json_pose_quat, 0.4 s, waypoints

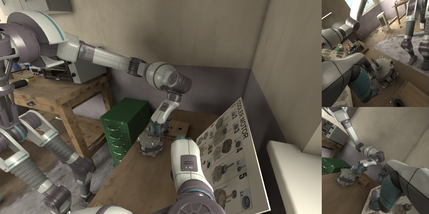R 771 -64 168, -9 56 -82, -14 81 57, 19, tips 24 31 133, 25 86 135, 8 54 93. L 644 144 76, 0 0 -100, 38 92 0, 0, tips 24 -46 133, 27 -71 135, 9 -55 81. Base. Camera 811 -360 535, -27 82 -51, 96 28 -4
{"right": {"position": [0.771, -0.064, 0.168], "rotation": [0.024, 0.081, -0.951, -0.297], "gripper": 0.019, "thumb": [0.024, 0.031, 0.133], "index": [0.025, 0.086, 0.135], "middle": [0.008, 0.054, 0.093]}, "left": {"position": [0.644, 0.144, 0.076], "rotation": [0.002, 0.195, 0.981, 0.001], "gripper": 0.000, "thumb": [0.024, -0.046, 0.133], "index": [0.027, -0.071, 0.135], "middle": [0.009, -0.055, 0.081]}, "base": [0.000, 0.000, 0.000]}

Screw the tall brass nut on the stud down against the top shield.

{"right": {"position": [0.771, -0.064, 0.169], "thumb": [0.024, 0.030, 0.133], "middle": [0.008, 0.055, 0.093]}, "left": {"position": [0.643, 0.149, 0.074], "rotation": [0.003, -0.148, 0.989, 0.003], "gripper": 0.003, "thumb": [0.024, -0.043, 0.133], "index": [0.026, -0.076, 0.135], "middle": [0.009, -0.055, 0.082]}}
